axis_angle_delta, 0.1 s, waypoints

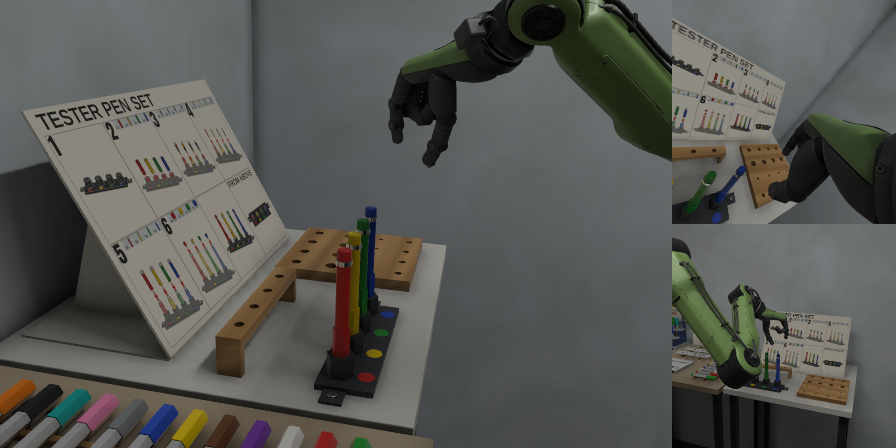R 419 -334 1077, 21 -16 -97, 77 -58 26, 29, tips 15 17 125, 15 77 126, 6 44 74, -10 40 66. Camera 269 366 1208, 31 -90 -31, -94 -34 3

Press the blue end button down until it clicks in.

done
